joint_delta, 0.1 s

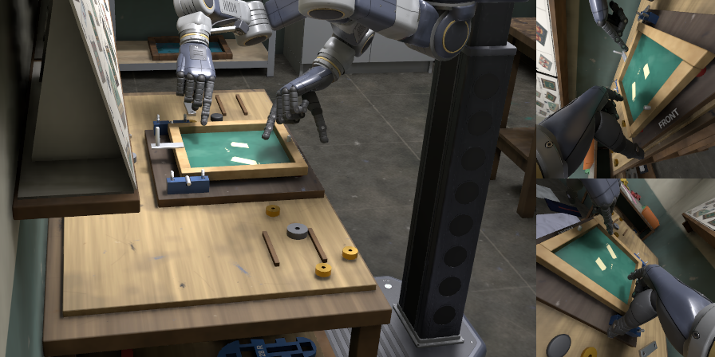R joints 17 64 -61 79 82 -72 -42, 506 55 87, 11 13 -99, -1 99 13, 72, tips 15 -12 123, 15 106 124, 6 44 75, -10 40 66, -21 39 59. L joints 21 109 -115 140 58 -106 110, 340 201 92, 9 54 -84, -99 1 -11, 72, tips 15 12 123, 15 -106 124, 6 -43 74, -10 -40 66, -21 -39 60. Torso joints 506. Base. Camera 730 1577 727, -21 -86 -46, -98 21 5

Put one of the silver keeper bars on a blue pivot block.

R511496496515487504527496t500506501i500496501m500500500r500500500l500500500 L508501518502507493489496t500493501i500504501m500500500r500500500l500500500 B500500500
